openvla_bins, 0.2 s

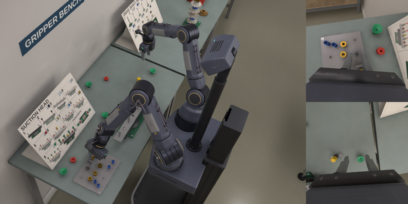R -45 -293 2085, -11 62 78, 57 -60 56, 51. L -323 311 1670, -43 81 38, -76 -56 34, 29. Base. Camera 1571, 12 -62 -77

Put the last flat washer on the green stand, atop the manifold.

128 128 128 128 128 128 118 122 139 133 128 128 128 66 128 128 128
